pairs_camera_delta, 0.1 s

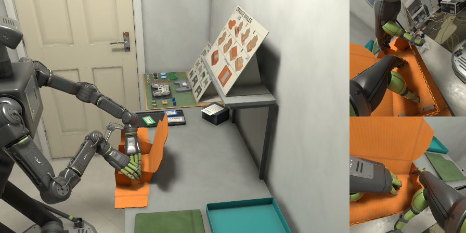R -224 249 1613, 14 69 71, 88 24 -40, 96, tips 15 -34 108, 22 127 109, 4 131 109, -13 129 105, -30 124 85. L -215 233 1703, 3 87 49, -12 -49 86, 96, tips 16 14 122, 21 -103 125, 4 -102 123, -12 -105 122, -28 -103 103. Base. Camera 1850, -1 -86 -52

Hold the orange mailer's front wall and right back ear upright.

R: position x=-3 y=+1 z=+4 rotation rx=+0.5 ry=-0.6 rz=+2.4 grip=-1 thumb thumb_x=+1 thumb_y=+1 thumb_z=+0 index index_x=-1 index_y=+0 index_z=-1 middle middle_x=+1 middle_y=-4 middle_z=+2 ring ring_x=+0 ring_y=-1 ring_z=+0 little little_x=+0 little_y=+0 little_z=-1 | L: position x=-5 y=+14 z=+13 rotation rx=+1.3 ry=-0.3 rz=+1.0 thumb thumb_x=+0 thumb_y=-4 thumb_z=+2 index index_x=+0 index_y=-1 index_z=+0 middle middle_x=-1 middle_y=-1 middle_z=+3 ring ring_x=+0 ring_y=+0 ring_z=+0 little little_x=+0 little_y=+0 little_z=+0 | base forward=+0 left=+0 turn_left=+0.0
